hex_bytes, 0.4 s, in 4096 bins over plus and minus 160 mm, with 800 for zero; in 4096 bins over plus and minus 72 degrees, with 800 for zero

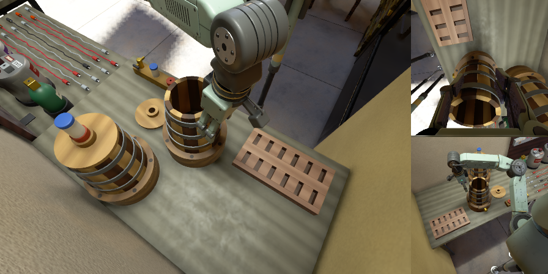R 23 402 240, -10 99 10, -69 0 -72, 64. Base. Camera 652, -1 89 45, 100 1 0

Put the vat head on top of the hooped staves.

408B2B6A985483DA66787800800800
